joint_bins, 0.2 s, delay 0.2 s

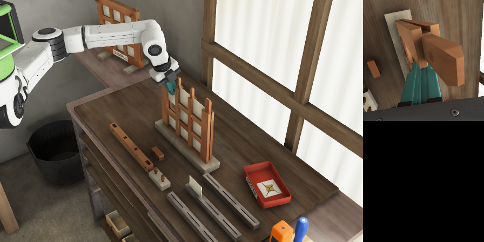R joints -31 83 88 82 -75 -75 62, 916 -140 1080, 28 -12 -95, 87 -39 30, 3. Torso joints 546. Base. Camera -140 -813 1980, 66 39 -64, 51 -86 0

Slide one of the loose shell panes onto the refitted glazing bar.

127 124 130 129 133 133 127 14 128 128 128 128
